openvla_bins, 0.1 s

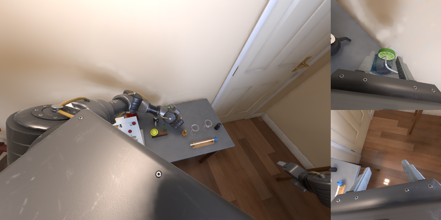R 590 291 517, 42 21 88, 63 63 -45, 81. L 26 -5 890, -22 -40 89, 73 -67 -13, 55. Base. Head 32 54. Camera 817, 0 -58 -81

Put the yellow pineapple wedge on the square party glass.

128 128 128 128 128 128 188 131 129 116 124 135 130 127 128 128 128 128 128
